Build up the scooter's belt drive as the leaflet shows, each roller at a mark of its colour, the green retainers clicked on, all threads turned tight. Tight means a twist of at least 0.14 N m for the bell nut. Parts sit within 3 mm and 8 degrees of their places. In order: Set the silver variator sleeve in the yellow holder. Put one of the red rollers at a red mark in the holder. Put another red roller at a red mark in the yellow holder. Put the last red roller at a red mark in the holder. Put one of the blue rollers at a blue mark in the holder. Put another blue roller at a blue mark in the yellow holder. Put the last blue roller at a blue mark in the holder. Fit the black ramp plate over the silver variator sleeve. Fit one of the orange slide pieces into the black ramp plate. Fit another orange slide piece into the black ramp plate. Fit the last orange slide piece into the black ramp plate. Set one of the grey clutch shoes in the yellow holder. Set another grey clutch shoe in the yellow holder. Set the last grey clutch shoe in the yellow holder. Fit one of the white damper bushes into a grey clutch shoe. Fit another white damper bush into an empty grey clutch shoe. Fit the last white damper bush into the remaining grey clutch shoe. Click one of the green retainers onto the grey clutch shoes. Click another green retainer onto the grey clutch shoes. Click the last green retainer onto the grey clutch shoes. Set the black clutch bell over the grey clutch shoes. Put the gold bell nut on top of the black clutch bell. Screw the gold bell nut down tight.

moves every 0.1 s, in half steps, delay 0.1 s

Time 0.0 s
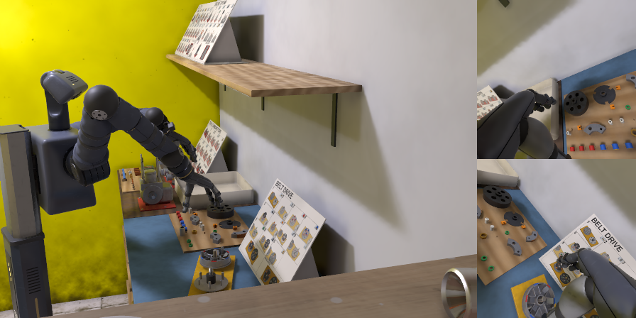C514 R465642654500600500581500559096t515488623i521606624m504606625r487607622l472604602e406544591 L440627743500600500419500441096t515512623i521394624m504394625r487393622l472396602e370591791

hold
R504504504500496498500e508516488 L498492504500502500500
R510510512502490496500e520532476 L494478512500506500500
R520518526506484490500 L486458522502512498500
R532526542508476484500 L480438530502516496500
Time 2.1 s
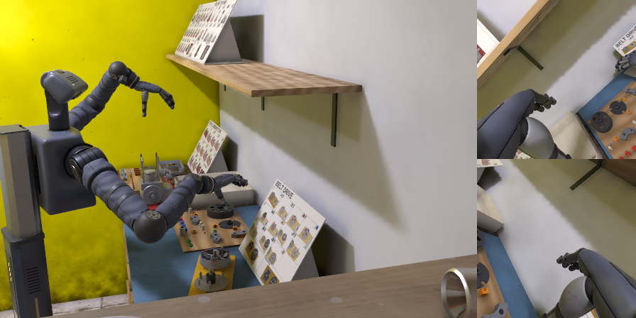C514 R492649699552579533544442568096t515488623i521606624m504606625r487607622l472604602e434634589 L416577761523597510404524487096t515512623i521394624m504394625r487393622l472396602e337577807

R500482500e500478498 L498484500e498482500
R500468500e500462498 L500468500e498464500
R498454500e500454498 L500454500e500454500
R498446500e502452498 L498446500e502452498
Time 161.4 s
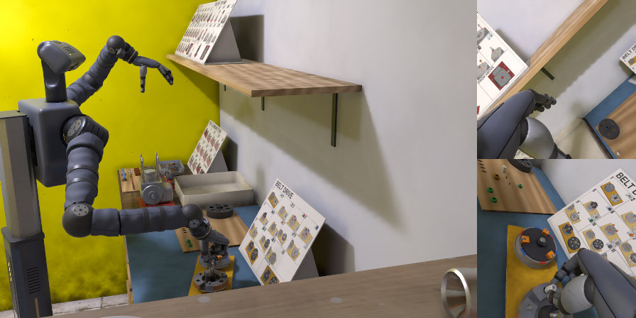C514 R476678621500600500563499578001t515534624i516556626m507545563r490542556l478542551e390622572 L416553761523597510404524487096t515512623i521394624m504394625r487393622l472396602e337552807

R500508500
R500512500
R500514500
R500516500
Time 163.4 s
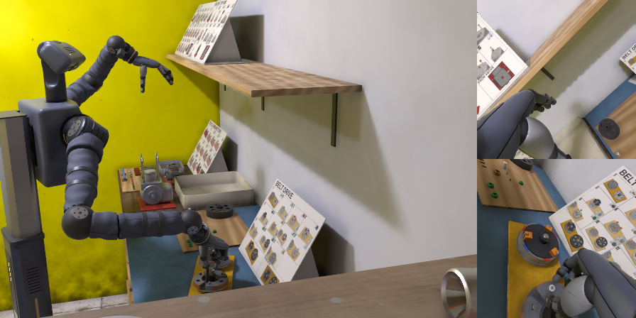C514 R476682621501600501563498578011t515528624i515565625m507543571r490541563l479540557e389624573 L416553761523597510404524487096t515512623i521394624m504394625r487393622l472396602e337552807

R500458504502500500500t500499500i500501500m499500502r500500502l500500502
R500442524504498500500m499500502r500500502
R498438548504496500500m500500502r500499501
R495460578504494500500r500499501
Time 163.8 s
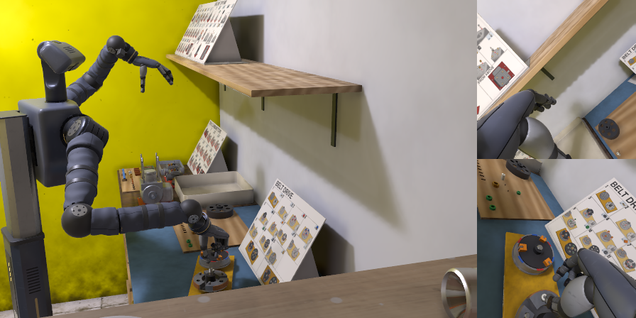C514 R476671626501600503562497579012t515527624i515566625m506543573r490541565l478540559e391621572 L416552760523597510404524487096t515512623i521394624m504394625r487393622l472396602e337552807

R493488604504494500500
R491502614502496500500
R491502614500498500500
R487502614
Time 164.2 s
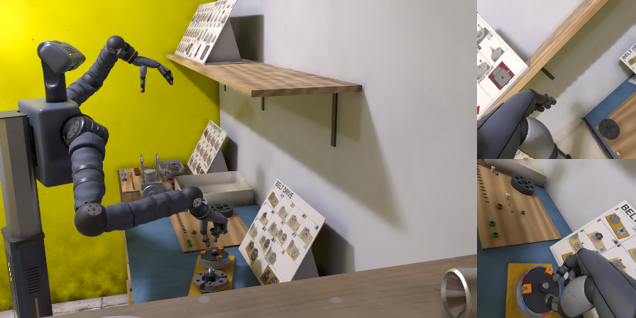C514 R474670650501600504559496581012t515527624i515566625m507543574r490540566l479540559e401623576 L416553761523597510404524487096t515512623i521394624m504394625r487393622l472396602e337552807

R485502614498500500500
R485502614
R487500614e545552572
R485502614498500500500e537562586
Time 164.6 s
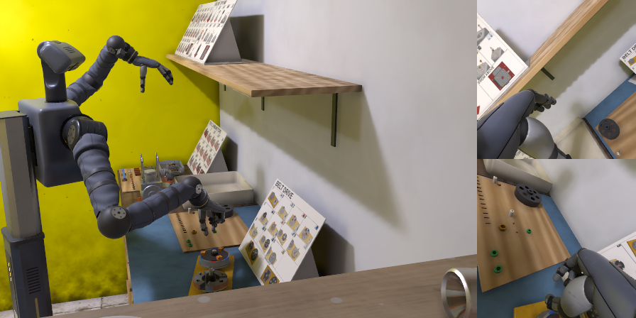C514 R471670675501600503559497581012t515527624i515566625m507543574r490540566l479540559e413631588 L416552761523597510404524487096t515512623i521394624m504394625r487393622l472396602e337552807

R483502614498502500500
R481502614498502500500
R479502612
R479504612500502500500
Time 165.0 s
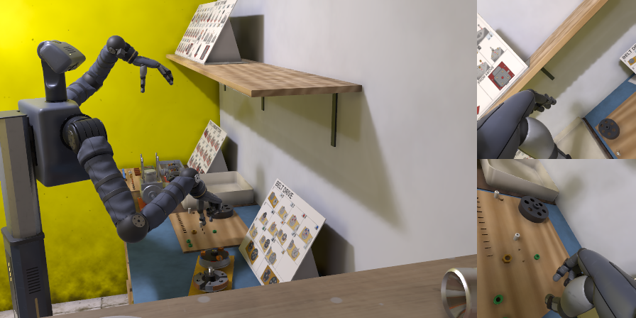C514 R467671700501600500560499580012t515527624i515566625m507543574r490540566l479540559e419643610 L416553761523597510404524487096t515512623i521394624m504394625r487393622l472396602e337552807

R477506610500504500500
R477510606
R477516596500502500500
R479524576500504500500
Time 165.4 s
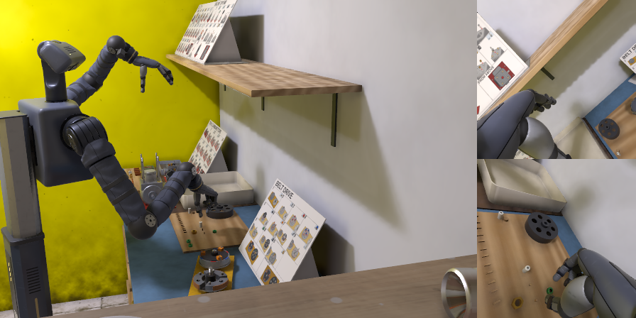C514 R462673723500600500561500579012t515527624i515566625m507543574r490540566l479540559e421649632 L416553761523597510404524487096t515512623i521394624m504394625r487393622l472396602e337552807

R485530556
R490530532
R496524512
R498514502
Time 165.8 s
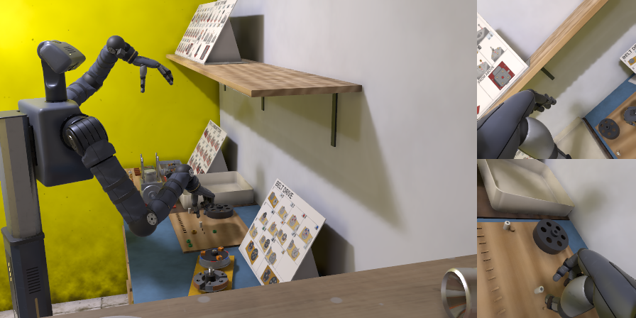C514 R459679731500600500562500578012t515527624i515566625m507543574r490540566l479540559e418651639 L416553761523597510404524487096t515512623i521394624m504394625r487393622l472396602e337552807

hold
hold
hold
R496518502
R492534504
